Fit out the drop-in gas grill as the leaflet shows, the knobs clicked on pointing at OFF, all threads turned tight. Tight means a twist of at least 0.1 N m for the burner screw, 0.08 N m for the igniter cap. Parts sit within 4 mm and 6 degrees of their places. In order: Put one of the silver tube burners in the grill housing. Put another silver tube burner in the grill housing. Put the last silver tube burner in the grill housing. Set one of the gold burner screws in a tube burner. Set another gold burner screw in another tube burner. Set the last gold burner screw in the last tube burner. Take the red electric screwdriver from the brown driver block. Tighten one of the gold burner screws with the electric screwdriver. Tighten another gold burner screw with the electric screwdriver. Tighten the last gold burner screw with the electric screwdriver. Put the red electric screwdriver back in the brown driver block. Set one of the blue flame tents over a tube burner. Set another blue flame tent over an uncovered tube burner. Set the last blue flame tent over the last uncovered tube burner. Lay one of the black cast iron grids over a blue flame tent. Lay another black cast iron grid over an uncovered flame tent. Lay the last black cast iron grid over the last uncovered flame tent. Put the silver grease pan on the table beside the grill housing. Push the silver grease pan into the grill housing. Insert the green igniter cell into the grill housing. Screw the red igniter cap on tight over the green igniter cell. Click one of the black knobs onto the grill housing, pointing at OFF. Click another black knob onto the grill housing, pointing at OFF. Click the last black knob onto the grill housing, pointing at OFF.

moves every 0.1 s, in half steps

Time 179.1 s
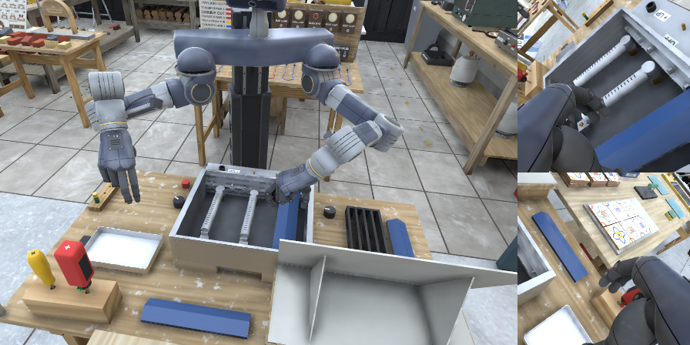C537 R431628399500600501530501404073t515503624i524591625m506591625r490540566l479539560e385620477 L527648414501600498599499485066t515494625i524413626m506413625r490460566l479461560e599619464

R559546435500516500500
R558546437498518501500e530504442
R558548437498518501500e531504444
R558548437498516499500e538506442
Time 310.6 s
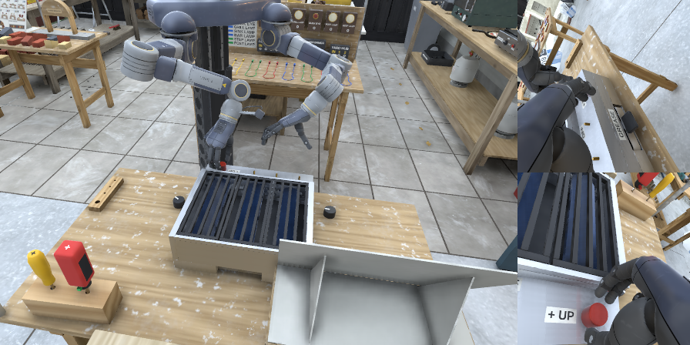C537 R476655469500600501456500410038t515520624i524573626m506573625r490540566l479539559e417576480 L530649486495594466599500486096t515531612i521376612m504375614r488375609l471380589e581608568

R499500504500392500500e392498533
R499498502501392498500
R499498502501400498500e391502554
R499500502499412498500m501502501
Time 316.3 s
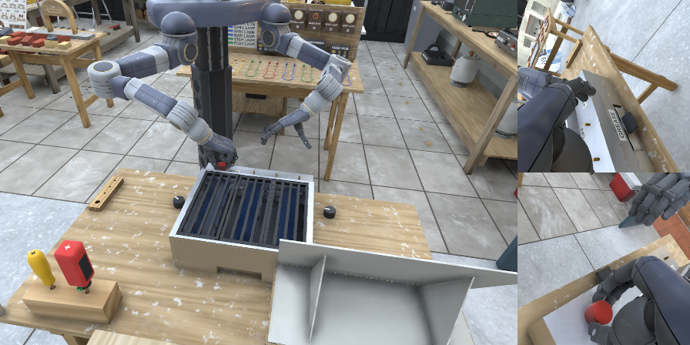C537 R476658469499600500592501538021t514528624i524563625m507564625r490542556l478542551e387597493 L530649486495594466599500486096t515531612i521376612m504375614r488375609l471380589e581608568

R499500502498592499500e456450534
R499500502500574500500
R499500502500560500500
R498500501498554499500t503518495
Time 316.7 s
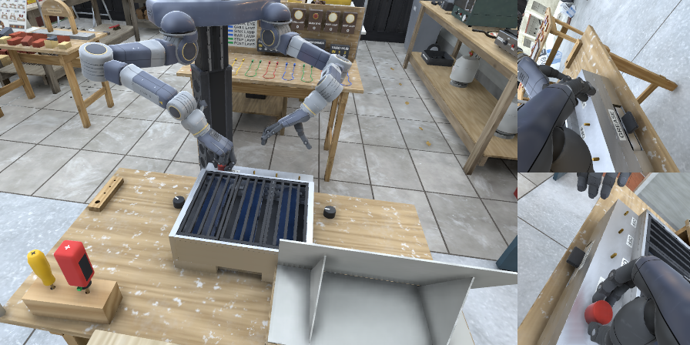C537 R476659469500600500597500475021t515528624i524563626m506564626r490542556l478542551e380586498 L530649486495594466599500486096t515531612i521376612m504375614r488375609l471380589e581608568

R498500501500552500500t502513496i499492497m500493497r500501499e520420493
R499500504500548500500t502514496m500492497
R499500504499546502500t502516496i498490497m500491497
R499500504501548502500t502519495m500490496
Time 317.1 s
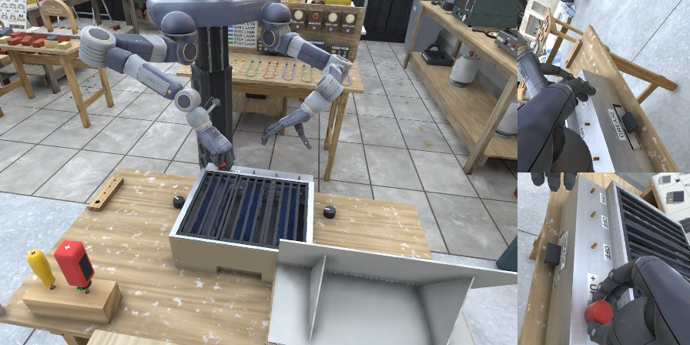C537 R476659469500600500581500442021t515528624i524563625m506564626r490543556l478542551e383574497 L530649486495594466599500486096t515531612i521376612m504375614r488375609l471380589e581608568

R499500504500548500500t502520494i498489497
R499500504500562500500t502519494e516554479
R499500504499582502500
R501500502499596502500e566562447
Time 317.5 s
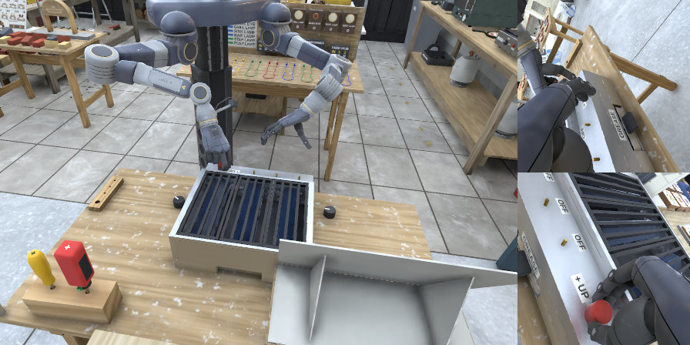C537 R476659469500600500541500409021t515529624i524563626m507564626r490543556l478542551e386585492 L530649486495594466599500486096t515531612i521376612m504375614r488375609l471380589e581608568

R501500502499604502500e592554440
R499500502501608502500e608548444
R498502501501612502500t508519495e614546453
R496504501504612501500e613512464
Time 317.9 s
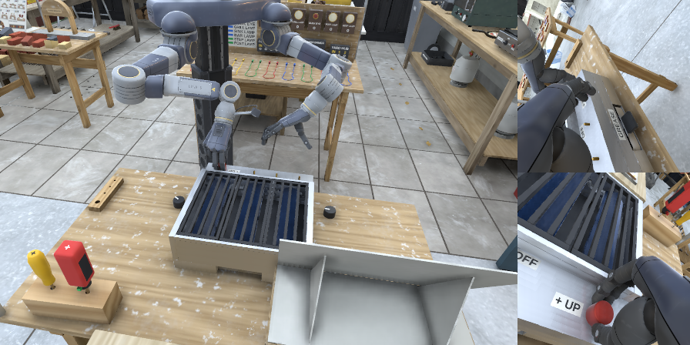C537 R477659469501600499462499407020t508529623i525562625m508566626r490543556l478542551e408596481 L530649486495594466599500486096t515531612i521376612m504375614r488375609l471380589e581608568

R495502503506610502500t511519495m498487495e605468472
R495500505503588503500t515520494i497492497m498485494e577460483
R496498509501546502500
hold
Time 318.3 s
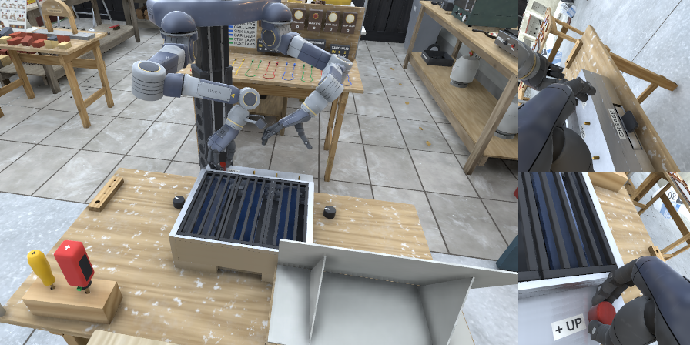C537 R477659468500600499422499437019t515530624i524560625m508567627r490543556l478542551e423590477 L530649485495594466599500486096t515531612i521376612m504375614r488375609l471380589e581608568

Rt507518494i498494498
hold
Rt504510498i499497499m499491497
Rt500501500i500499500m500499500
Rt500499500i500501500m500501500
R494500509502502501500t500498500i500503500m500502500
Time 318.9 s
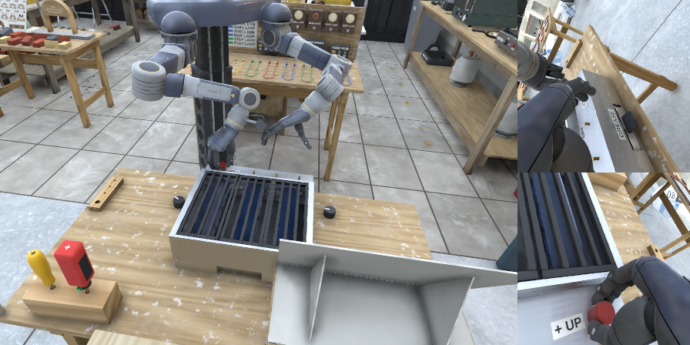C537 R477659468500600499422500437022t515528624i525561625m508568627r490543556l478542551e423590477 L530649485495594466599500486096t515531612i521376612m504375614r488375609l471380589e581608568

Rt500497499i499503499m500503499
Rt500493500i500508500m500506499r500499502l500499501
Rt500490500i500511500m499506499r500498504l500499504
Rt500494500i499511500r500497505l500499503
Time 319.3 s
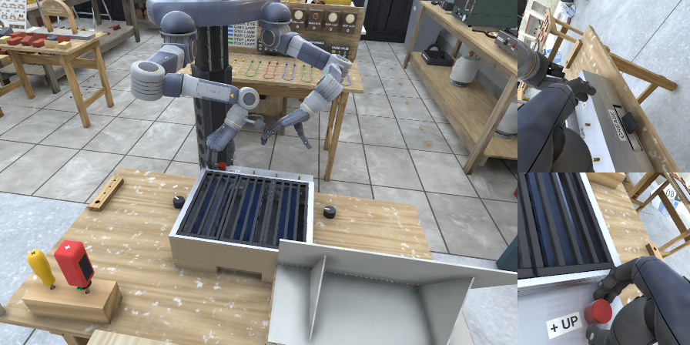C537 R476659469500600500422500438035t515522624i525570625m508574626r490542557l478541552e423591477 L530649486495594466599500486096t515531612i521376612m504375614r488375609l471380589e581608568

Ri499505500r500499506l501499505
Ri499500500r500499503l500500503
Rm499499499r500500502l500500503
Rr500500502l500500502
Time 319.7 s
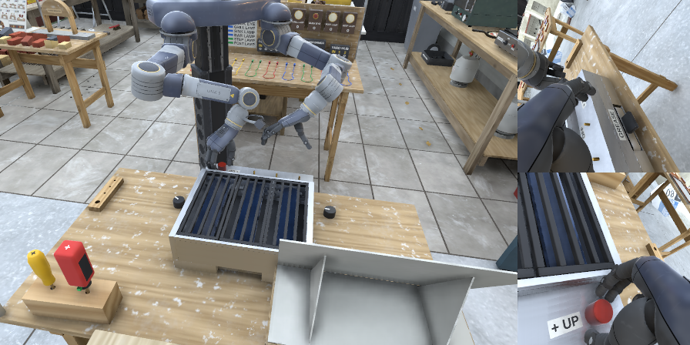C537 R476659469500600500422500438041t515519624i524574625m506574625r490540563l478540558e423591477 L530649486495594466599500486096t515531612i521376612m504375614r488375609l471380589e581608568

Rt500500501
R499498502r500500502
R499490502r500500502l501499501e502484499
R499478502e508464500
R499464502e506446502
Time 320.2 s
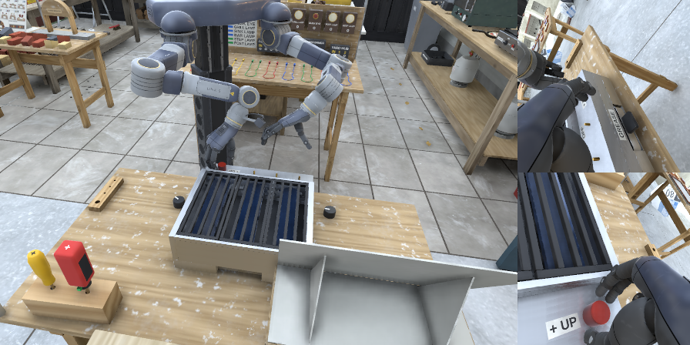C537 R476657469500600500422500438040t515519625i524574625m506574625r490540565l479539559e424587477 L530649486495594466599500486096t515531612i521376612m504375614r488375609l471380589e581608568

R499450502e503438505
R501454504e507450506
R501478504e503474503
R499494502
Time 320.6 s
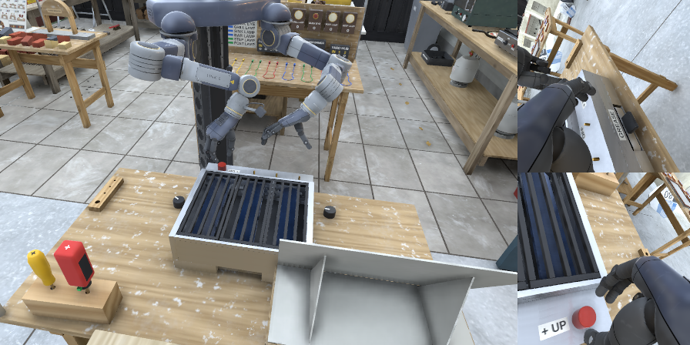C537 R476649469500600500422500438040t515519625i524574625m506574625r490540566l479539559e424576478 L530649486495594466599500486096t515531612i521376612m504375614r488375609l471380589e581608568

hold
hold
hold
R499480502e503476505
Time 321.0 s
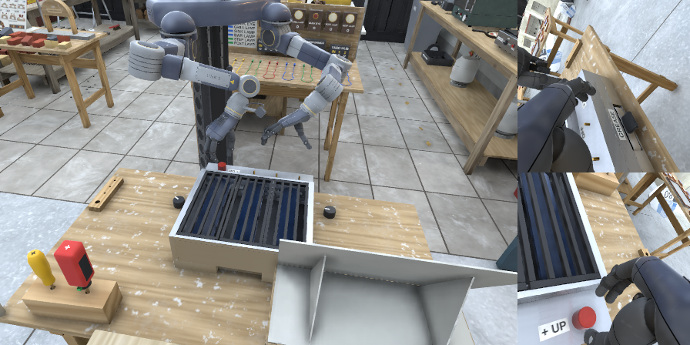C537 R476649469500600500422500438040t515519625i524574625m506574625r490540566l479539559e424576478 L530649486495594466599500486096t515531612i521376612m504375614r488375609l471380589e581608568

R499464502e504454509
R499472504e504466507
hold
R499498502
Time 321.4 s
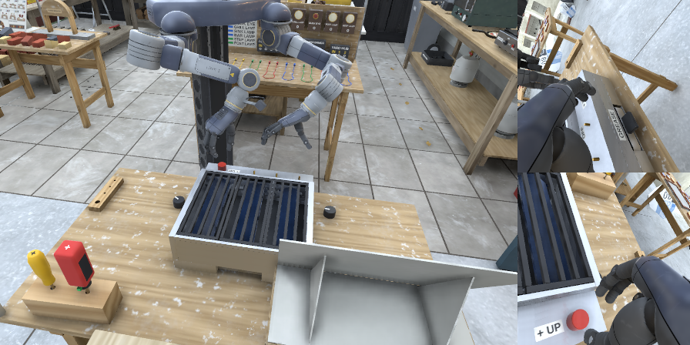C537 R476644469500600500422500438040t515519625i524574625m506574625r490540566l479539559e424570480 L530649486495594466599500486096t515531612i521376612m504375614r488375609l471380589e581608568

hold
hold
hold
Re499512498
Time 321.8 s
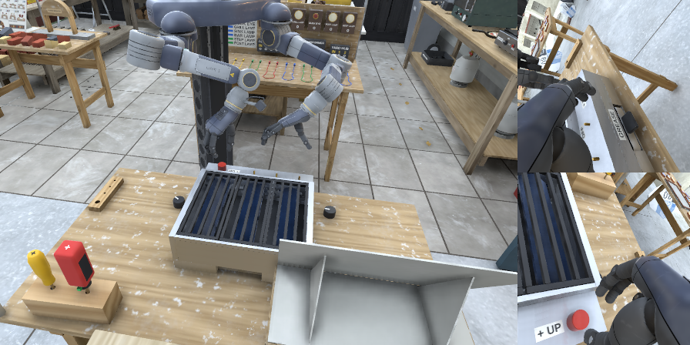C537 R476644469500600500422500438040t515519625i524574625m506574625r490540566l479539559e424570480 L530649486495594466599500486096t515531612i521376612m504375614r488375609l471380589e581608568

Re496534493
Re490542491
Re495532495
R499500502
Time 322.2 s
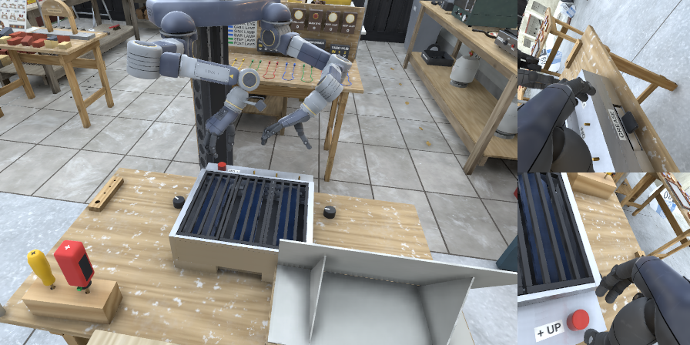C537 R476644469500600500422500438040t515519625i524574625m506574625r490540566l479539559e423576479 L530649486495594466599500486096t515531612i521376612m504375614r488375609l471380589e581608568

hold
hold
hold
B501501499
B504505493
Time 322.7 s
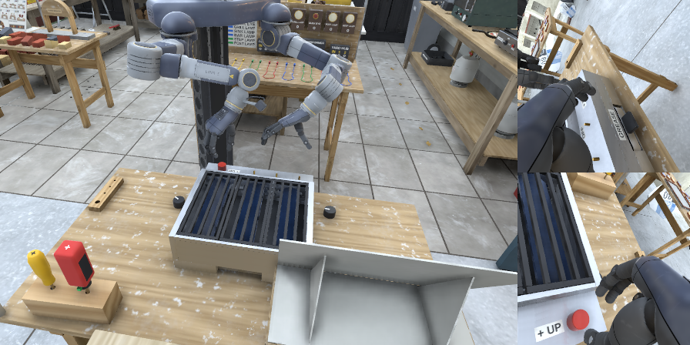C537 R476644469500600500422500438040t515519625i524574625m506574625r490540566l479539559e423577479 L530649486495594466599500486096t515531612i521376612m504375614r488375609l471380589e581608568

B511512483
B518519472
B525526462
B530532454
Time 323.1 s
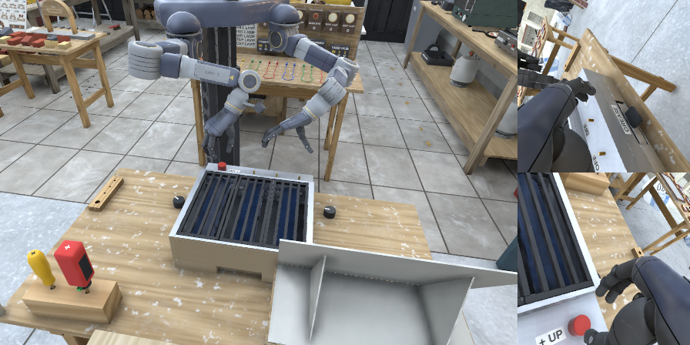C537 R476644467500600500418500443040t515519625i524574625m506574625r490540566l479539559e424577480 L530649480493594466598500480096t515531612i521376612m504375614r488375609l471380589e589608556

B536537446
B540541439
B543544434
B546546431
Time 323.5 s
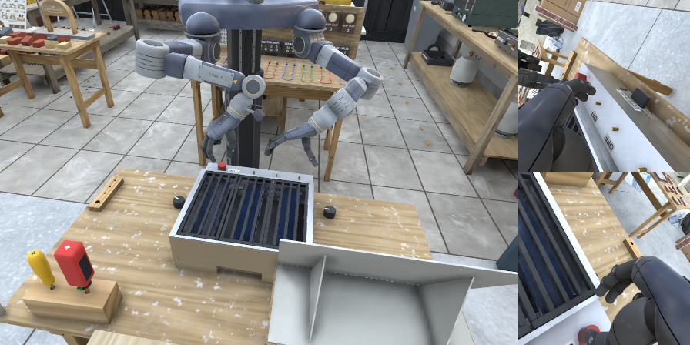C537 R476644461500600500409500458040t515519625i524574625m506574625r490540566l479539559e428577484 L533649465487594468593500463096t515531612i521376612m504375614r488375609l471380589e603608528

B547547430
B547546430
B546545431
B544544434
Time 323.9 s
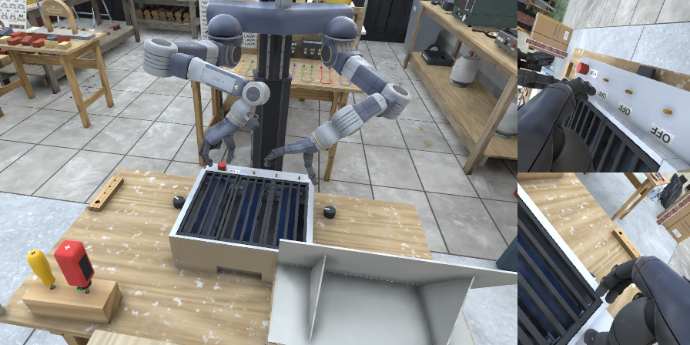C537 R475644454500600500402500481040t515519625i524574625m506574625r490540566l479539559e432577487 L531649443480594472581500441096t515531612i521376612m504375614r488375609l471380589e614608492

B540541440
B535536446
B530531454
B524525463
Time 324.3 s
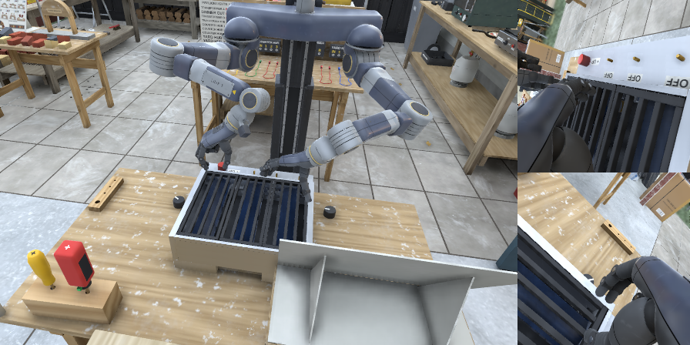C537 R473644448500600500400500498040t515519625i524574625m506574625r490540566l479539559e436577489 L526649429475594476570500429096t515531612i521376612m504375614r488375609l471380589e616608463

B517519472
B511512483
B504505493
hold
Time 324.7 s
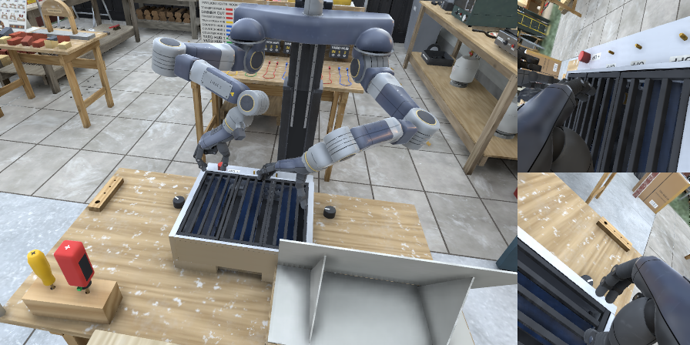C537 R472644447500600500400500504040t515519625i524574625m506574625r490540566l479539559e438577489 L524649424474594478566500425096t515531612i521376612m504375614r488375609l471380589e616608453

hold
hold
hold
hold
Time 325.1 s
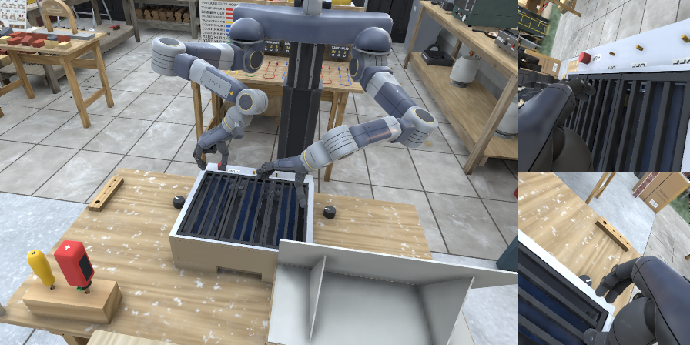C537 R472644448500600500400500504040t515519625i524574625m506574625r490540566l479539559e438577489 L523649425474594477566500425096t515531612i521376612m504375614r488375609l471380589e616608454

hold
hold
hold
Li500501501
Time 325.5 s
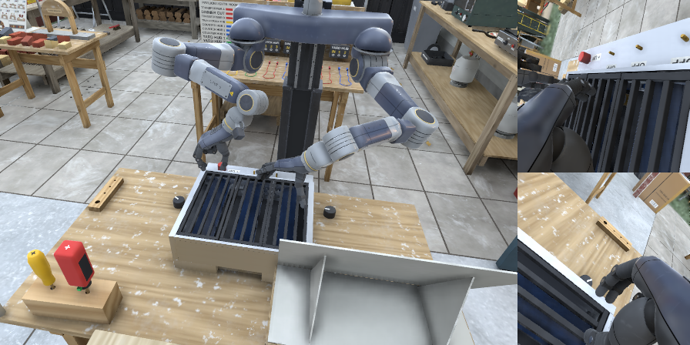C537 R472644447500600500400500504040t515519625i524574625m506574625r490540566l479539559e438577489 L523649425474594478566500425096t515531612i521376612m504375614r488375609l471380589e616608454

Lt500496504i501505505m500503502r500509504l500501501
Lt502491507i502507507m501509506r500544506l501521514
Lt498485509i502514510m502514509r501576483l504557513
Lt502486507m502515509r502570459l508576485
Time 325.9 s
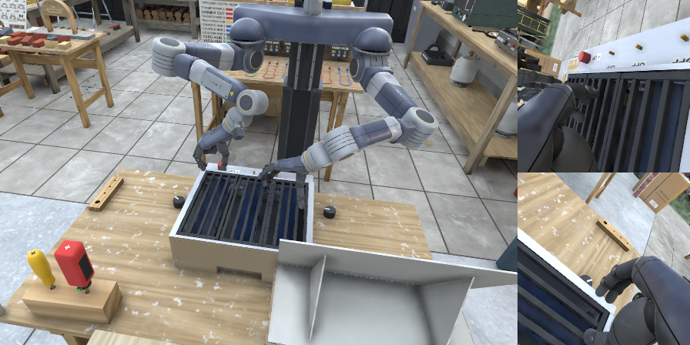C537 R472644447500600500400500504040t515519625i524574625m506574625r490540566l479539559e438577489 L523649425474594478566500425096t516522619i523383619m505383619r489421614l472404604e616608454

Li501511505r501539453l506557458
Lt500495502r501511475l504524462
Lr501501493l501503482
Lr501500498l501500496
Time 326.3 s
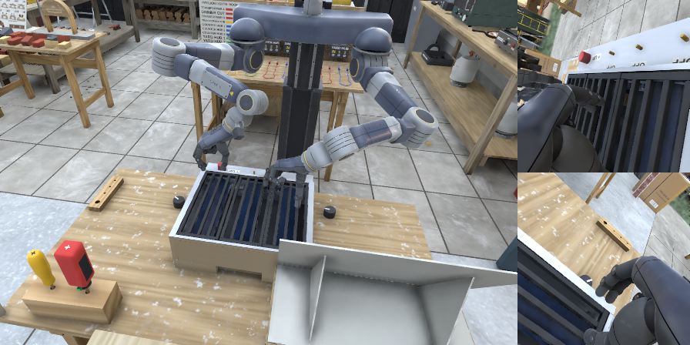C537 R472644447500600500400500504040t515519625i524574625m506574625r490540566l479539559e438577489 L523649425474594478566500425096t515513623i524394624m506393625r490460570l479461564e616608454

hold
L511486490500492500500t500492501i500513501m500509500r500500496l500500496
L526464472502480499500t500488501i500516501m500512500
L544460452503472497500i500514500m500512500
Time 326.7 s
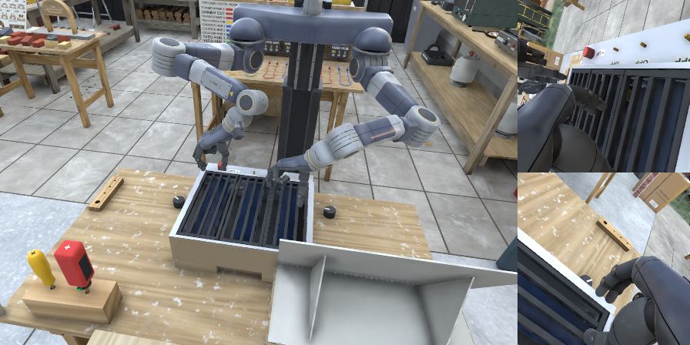C537 R472644447500600500400500504040t515519625i524574625m506574625r490540566l479539559e438577489 L526645422476594477571500430088t515506624i524406625m506401625r490460567l479461560e618606454

L559478435503470497500t500492500i500512500m500512500
L567496427502472499500t500493500i500506500m500512500e520488503
L570500423502474499500t500494500i500506500m500512500e516486502
L568502423502472499500t500493500i500504500m500505500e508490500
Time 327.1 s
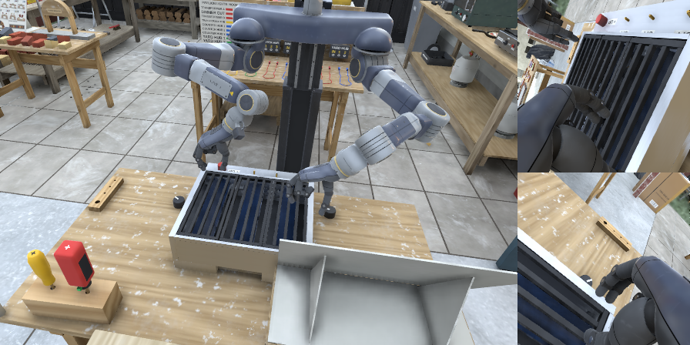C537 R472644447500600500400500504040t515519625i524574625m506574625r490540566l479539559e438577489 L538643408483595475583501445067t515496624i524416625m506414625r490460566l479461560e623603455

L566502424502472499500t500498500i500501500m500501500e502490499
L562514430503470497500t501495500i499505500m500503499r500500499l500500499
L556534436503468497500t500497500i500501500m500502500r500500501l501500500
L544554452502468499500t500495500r500500501
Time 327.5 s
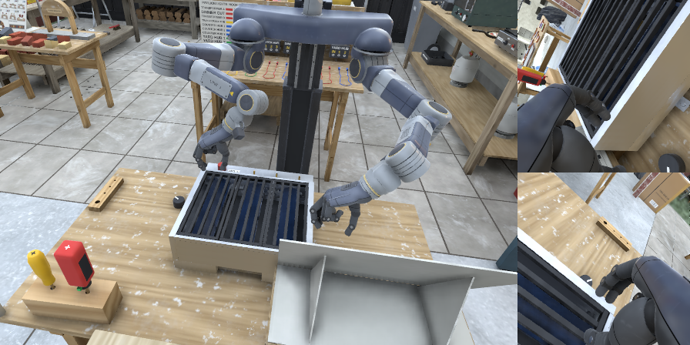C537 R472644447500600500400500504040t515519625i524574625m506574625r490540566l479539559e438577489 L554647389491596475595500468055t515490624i523421625m506420625r490460566l479461559e623603455

L529570470502470499500t500495500i500502500m500502500r500499500
L514580485502472499500t501487499i499506500m500506499r500500497l500500498e500534508
L505584495502474499500t500497500i500501500m500502500r500500499l499500500e499534510
L499564502501482498500t500502500i500497500m500498501r500500501
